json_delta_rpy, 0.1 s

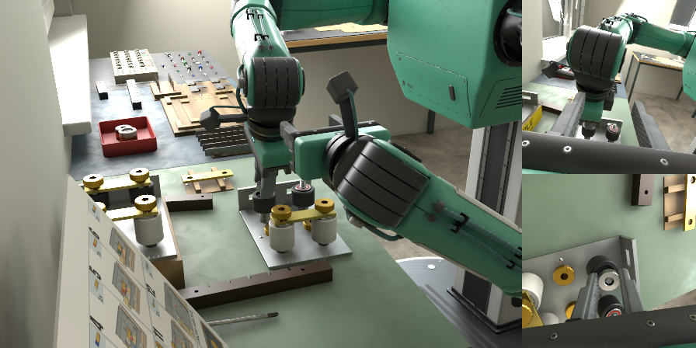R 565 141 79, -5 -36 -93, -8 -93 36, 25. L 556 300 230, -10 -99 -5, -100 10 1, 58. Base. Camera 880 964 504, -32 -85 -42, -93 37 -3

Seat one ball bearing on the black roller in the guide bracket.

{"right": {"grip": 0.00}, "left": {"position": {"x": -0.3, "y": -0.3, "z": 0.3}}}
